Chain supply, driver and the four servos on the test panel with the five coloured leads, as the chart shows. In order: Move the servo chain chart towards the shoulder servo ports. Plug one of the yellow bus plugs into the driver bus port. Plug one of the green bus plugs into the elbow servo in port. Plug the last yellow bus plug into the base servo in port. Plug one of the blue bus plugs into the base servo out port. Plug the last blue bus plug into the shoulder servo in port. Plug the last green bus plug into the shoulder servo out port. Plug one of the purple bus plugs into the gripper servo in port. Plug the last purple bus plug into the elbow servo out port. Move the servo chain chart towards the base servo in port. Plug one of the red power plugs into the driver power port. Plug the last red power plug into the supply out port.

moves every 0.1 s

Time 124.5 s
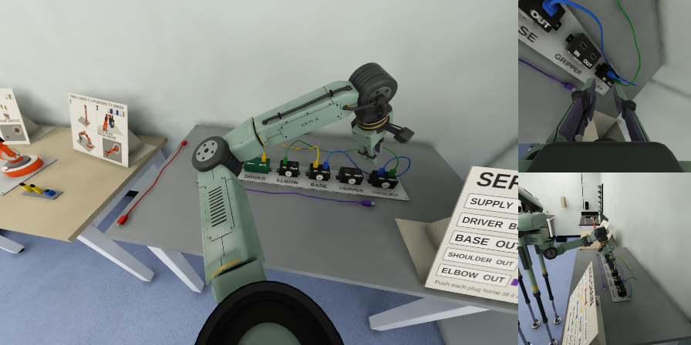C544 R587585362551583520564447556030e476574338

R495503498496499497500
hold
hold
hold
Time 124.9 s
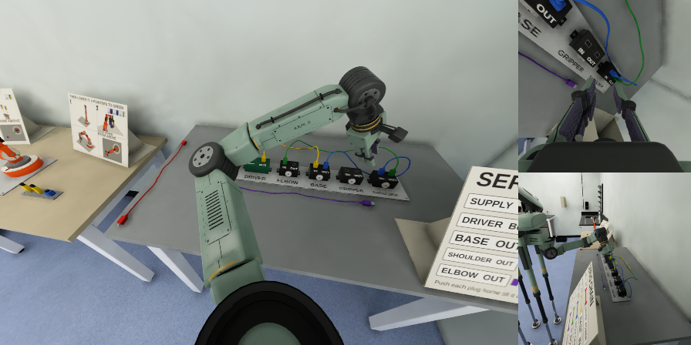C544 R586585361553583518562447558030e474576338

Re497489498
Re490474494
Re487462490
Re488461488
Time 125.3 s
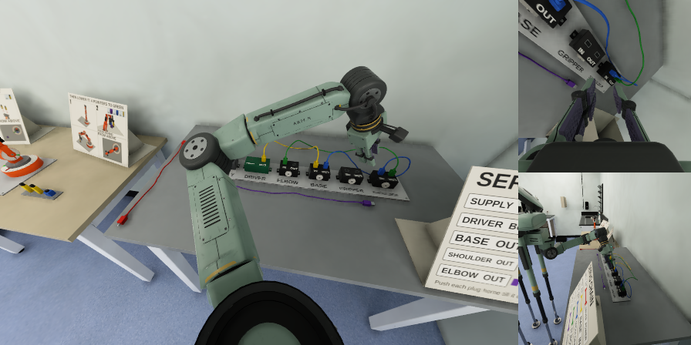C544 R586585361553583518562448558030e470566336

Re490463487
Re493462486
Re495463485
Re498463484
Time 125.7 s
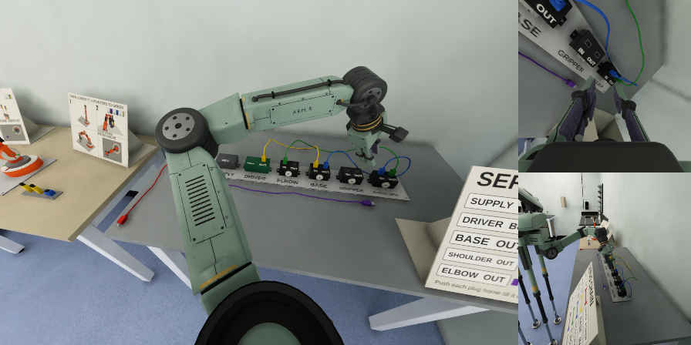C544 R586585361553583518562447558030e467550330

Re500464483
Re502468484
hold
Re501492496
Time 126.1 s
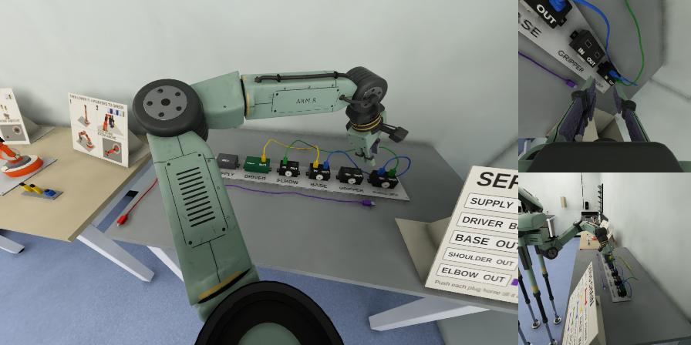C544 R586585361553583518562447558030e467537324

hold
hold
hold
R495503499495498497500e492516505
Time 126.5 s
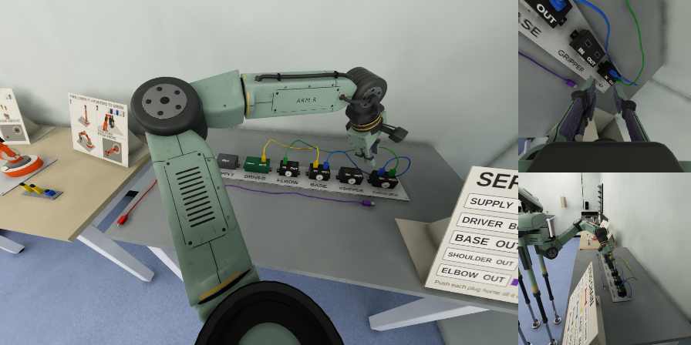C544 R586585361553583518562447558030e467536323

R490506496490496494500e483532508
R488509495488495493500e482539509
R490510494487495493500e483539507
R490511494486495493500e484532503
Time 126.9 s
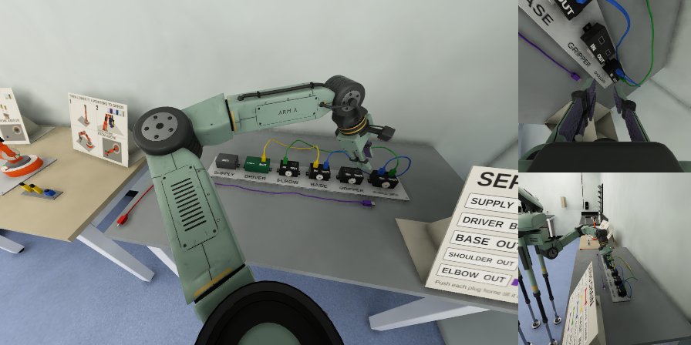C544 R582588359560580508553453571030e460551326

R491511494486495494500e485526500
R491511494486495494500e487524499
R493511493486496494500e487524498
R493512494485495494500e489523498
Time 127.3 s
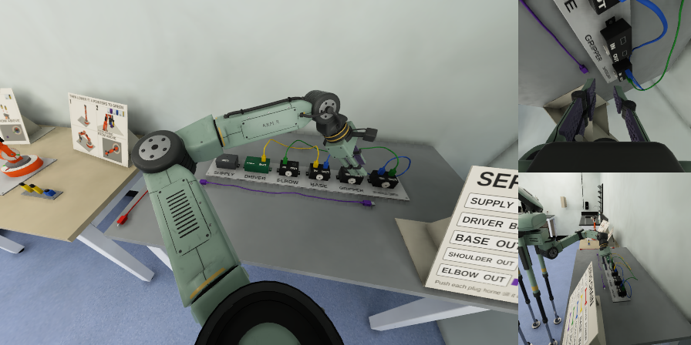C544 R578593356567574497543465583030e453562326

R494513494485495494500
R495513493485495494500
R496514493484494495500
R497513494484494495500
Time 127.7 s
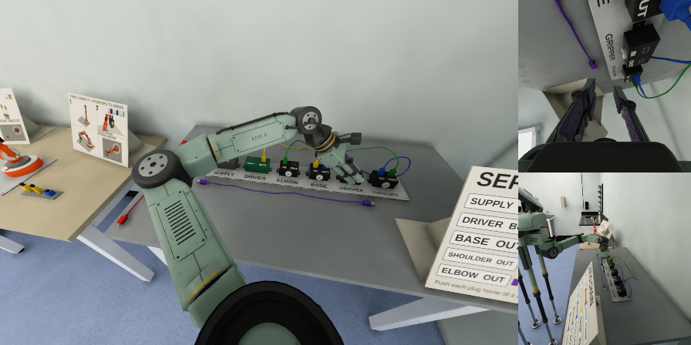C544 R576599354574566486533482593030e449573324

R497513494484494495500
R497514494483493495500
R498514494483493495500e493520494
R499514494483494496500
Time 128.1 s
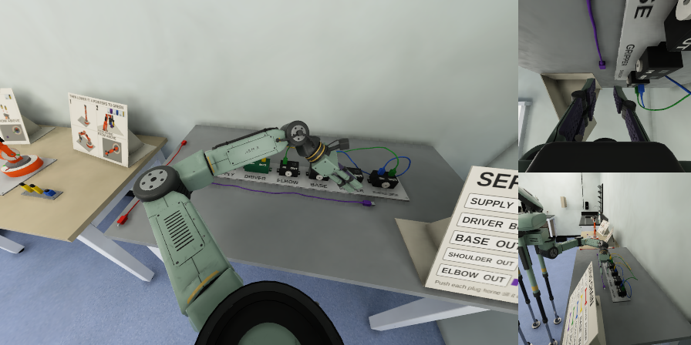C544 R574605351580555479523504597030e446583322

R500514495483493496500
R500511496483493496500
R500508496485493496500
R500505498490495498500
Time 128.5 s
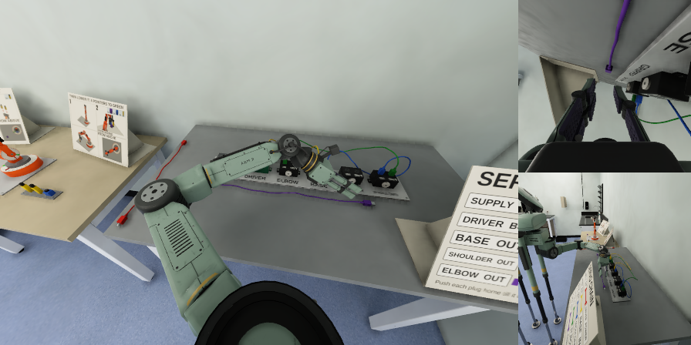C544 R574610349586544475514527595030e444591319

hold
hold
hold
R520509497501503500495
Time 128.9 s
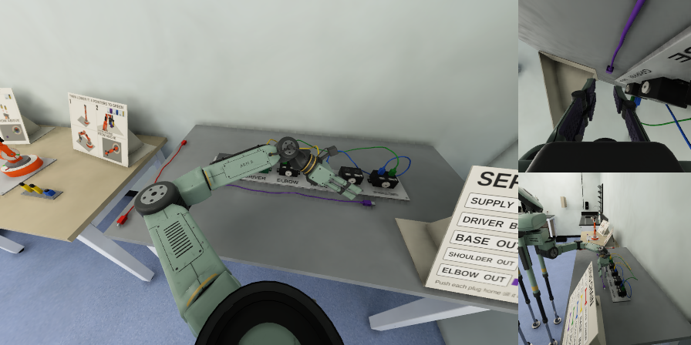C544 R574610349587543475512530594030e443592319

R538517495501505500500e529504523
R538520494
R525516496500501500500
R512512498
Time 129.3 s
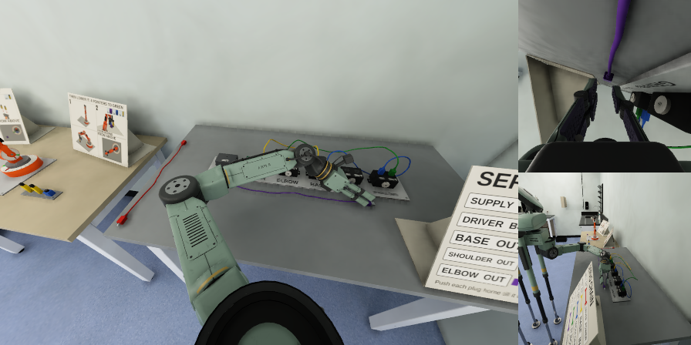C544 R588617347585544471517530594025e454594327

R506511500
R502507500
R500503499
hold
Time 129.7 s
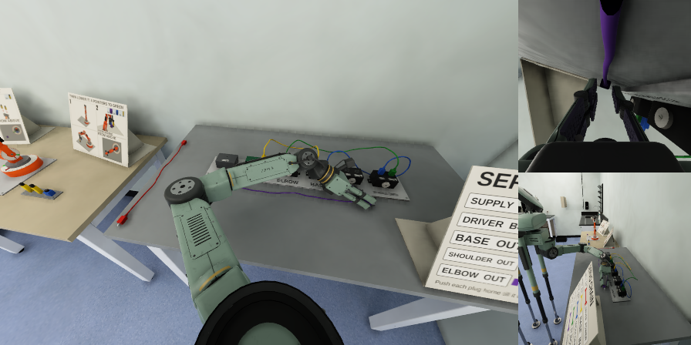C544 R590621347585543471517530594025e455596327

R500501500
R500500501501500500481
R500500500
R500500500500500500500
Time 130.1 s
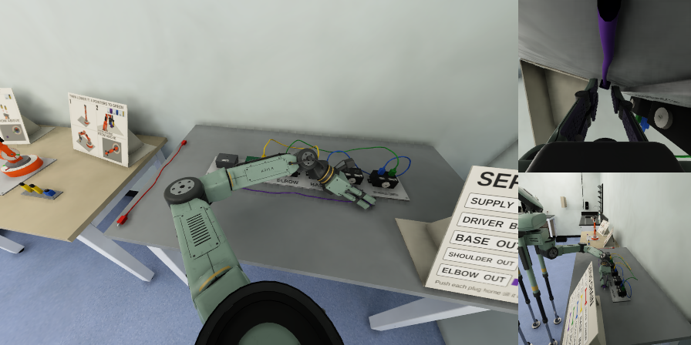C544 R590621347585544471517529594019e455596327

hold
hold
hold
hold
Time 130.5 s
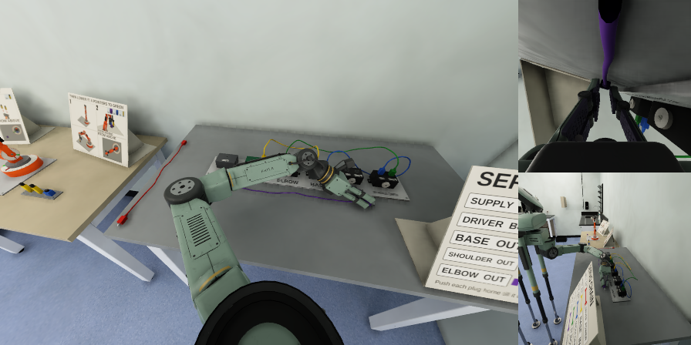C544 R590621347585544471517529594016e455596327

hold
R500499500
R500494500
R500487500
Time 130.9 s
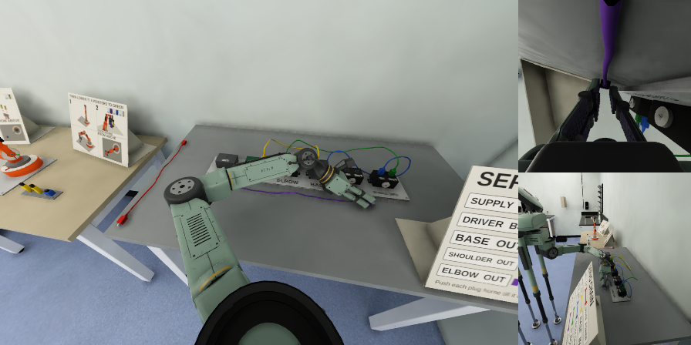C544 R590620347585544471517529594015e455595327

R500476499
R500470499e498481502
R500479500
hold
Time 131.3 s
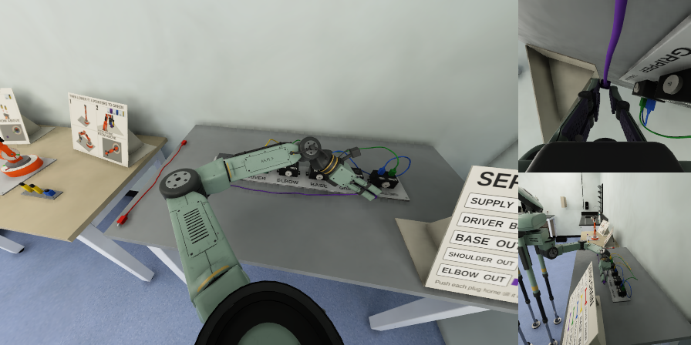C544 R589610347585544471517529594015e455589328

hold
hold
R500494500505505503500
R499488501511509507500
